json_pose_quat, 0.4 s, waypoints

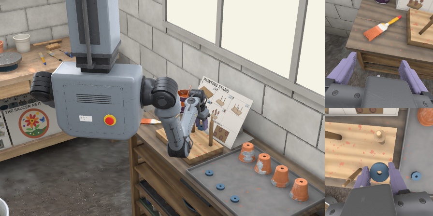R 547 -374 1046, 24 -13 -96, -56 -83 -3, 41. L 710 133 1020, 50 -58 -65, -76 -65 -1, 94. Base. Camera -1544 -476 2300, 87 13 -48, 14 -99 -1
{"right": {"position": [0.547, -0.374, 1.046], "rotation": [0.027, 0.947, -0.291, 0.133], "gripper": 0.041}, "left": {"position": [0.710, 0.133, 1.020], "rotation": [0.173, 0.824, -0.379, 0.384], "gripper": 0.094}, "base": [0.000, 0.000, 0.000]}

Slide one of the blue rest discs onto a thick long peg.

{"right": {"position": [0.673, -0.322, 1.088], "rotation": [0.011, 0.982, -0.126, 0.138], "gripper": 0.031}}
